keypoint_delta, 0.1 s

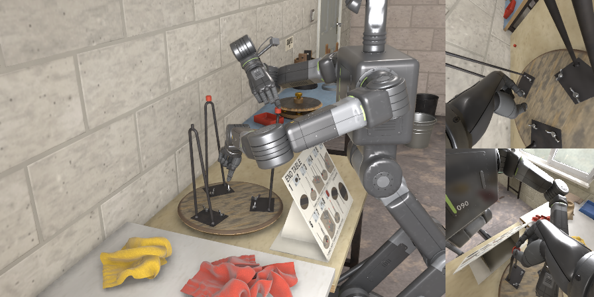R 162 419 1423, 42 91 6, 9 2 -100, 0, tips 16 35 123, 17 54 124, 7 45 63, -10 42 57, -22 42 51. L -3 676 1442, -27 96 3, -7 1 -100, 7, tips 15 -31 124, 15 -62 125, 6 -43 75, -10 -40 66, -21 -39 59. Base. Camera 818, -2 37 93, 100 4 0

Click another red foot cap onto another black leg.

R498501501500501499500501499t501517494i503486493m500500501r500500500l501499501 L500500500499500495500500504t500500500i500499500m500500500r499500500l500500500 B500500500
